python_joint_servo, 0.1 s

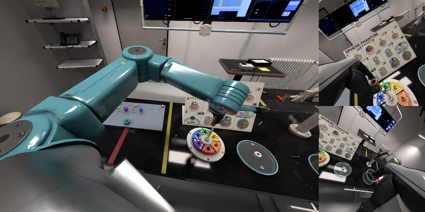R joints 25 116 11 123 110 -73 36, 341 -357 427, 0 0 -100, 100 0 0, 96, tips 15 -12 123, 21 106 124, 4 106 125. L joints 100 22 -98 110 57 -92 125, 487 58 217, 12 -20 -97, -84 -53 0, 7, tips 15 -31 124, 16 -59 125, 6 -45 62. Torso joints 452. Base. Head 39 42. Camera 94 53 565, 58 47 -67, 63 -77 0
right.servo_j([0.442, 2.031, 0.193, 2.154, 1.913, -1.271, 0.632])
right.gripper.move(0.096)
right.move_thumb(0.015, -0.012, 0.123)
right.move_index(0.021, 0.106, 0.124)
right.move_middle(0.004, 0.106, 0.125)
left.servo_j([1.738, 0.389, -1.707, 1.915, 0.989, -1.603, 2.188])
left.gripper.move(0.007)
left.move_thumb(0.015, -0.031, 0.124)
left.move_index(0.016, -0.059, 0.125)
left.move_middle(0.006, -0.045, 0.062)
torso.move(0.452)
base.move(0.000, 0.000, 0.000)
head.move(0.687, 0.731)

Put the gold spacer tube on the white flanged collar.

right.servo_j([0.442, 2.032, 0.196, 2.152, 1.917, -1.272, 0.631])
left.servo_j([1.725, 0.362, -1.723, 1.895, 0.972, -1.589, 2.205])
left.gripper.move(0.000)
left.move_thumb(0.016, -0.038, 0.122)
left.move_index(0.017, -0.051, 0.123)
torso.move(0.450)
